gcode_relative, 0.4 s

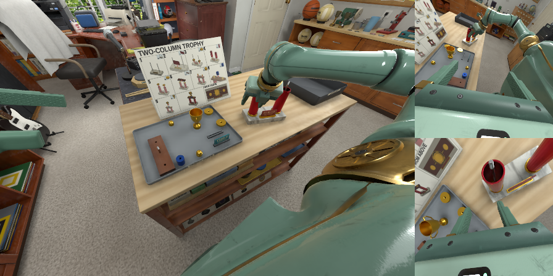R 449 -459 131, 39 -19 -90, -65 -75 -12, 58. L 429 58 328, -17 -92 -37, -98 12 15, 110. Camera 169 -45 456, 54 -38 -76, -58 -82 0

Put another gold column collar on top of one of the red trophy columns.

T1 G91 G1 X13.0 Y34.7 Z-23.4 A5.7 B6.1 C-14.3 S60.9
T2 G91 G1 X0.0 Y0.1 Z0.0
